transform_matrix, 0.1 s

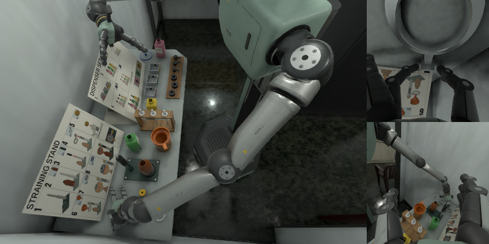R 510 -120 1296, -18 98 -11, 92 21 33, 126, tips 0 -75 145, 23 74 147, 0 74 147, -23 74 147. L 800 292 872, 55 -17 -82, 31 95 0, 37, tips 0 28 146, 23 -103 129, 0 -26 147, -23 -102 129. Base. Camera 500 471 1794, -13 -45 -88, -92 38 -6
right matrix: -0.348 0.920 -0.179 0.510 0.043 0.207 0.978 -0.120 0.937 0.333 -0.111 1.296; gripper: 0.126; thumb: 0.000 -0.075 0.145; index: 0.023 0.074 0.147; middle: 0.000 0.074 0.147; ring: -0.023 0.074 0.147
left matrix: -0.778 0.311 0.545 0.800 0.258 0.950 -0.174 0.292 -0.572 0.005 -0.820 0.872; gripper: 0.037; thumb: 0.000 0.028 0.146; index: 0.023 -0.103 0.129; middle: 0.000 -0.026 0.147; ring: -0.023 -0.102 0.129
base: 0.000 0.000 0.000

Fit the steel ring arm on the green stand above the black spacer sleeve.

right matrix: -0.349 0.920 -0.179 0.510 0.043 0.206 0.978 -0.120 0.936 0.333 -0.111 1.296
left matrix: -0.779 0.311 0.545 0.798 0.257 0.950 -0.174 0.291 -0.572 0.005 -0.820 0.871; middle: 0.000 -0.027 0.147
